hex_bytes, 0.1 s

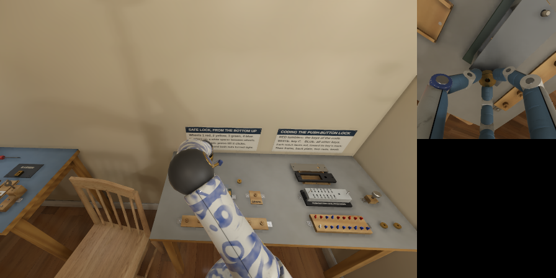R -16 717 495, 1 100 0, 10 0 -100, 18, tips 0 -16 146, 15 10 146, -15 10 146. Base. Camera 806, 0 64 77, 100 0 0

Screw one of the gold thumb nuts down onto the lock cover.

800800800800800800F7E7F378D83F89A84185A76784D866800800800
